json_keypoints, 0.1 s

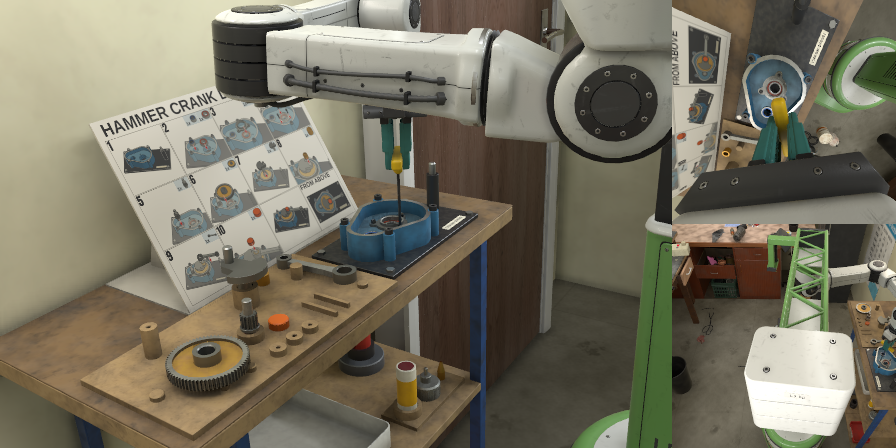R 121 -431 1011, 0 0 -100, -59 81 0, 15. Base. Camera 983 283 1376, -65 -65 -38, -68 73 -7
{"arm": {"points": [121.2, -430.6, 1131.4, 131.5, -444.9, 1011.4, 110.9, -416.9, 1011.3]}, "base": [0.0, 0.0, 0.000]}

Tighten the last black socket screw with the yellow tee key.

{"arm": {"points": [121.2, -430.7, 1137.1, 128.6, -437.9, 1017.1, 114.0, -424.2, 1017.1]}, "base": [0.1, 0.0, 0.000]}
